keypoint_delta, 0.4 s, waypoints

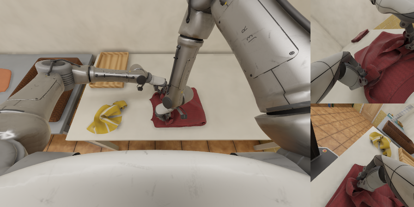R 57 632 255, 20 98 1, -98 20 -3, 0, tips 17 40 136, 26 54 136, 6 56 136, -11 52 131. L 51 632 448, 22 97 1, -97 22 -3, 1, tips 16 -38 135, 24 -55 136, 6 -55 137, -11 -52 132. Base. Head 0 60. Camera 675, 0 87 49, 100 0 0

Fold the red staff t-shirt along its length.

R497505500500501501500501501t503524491i495486494m500492496r500500500 L497505500504500501495502500t503476491i498514494m500508496r500500500 B500500500 E500500
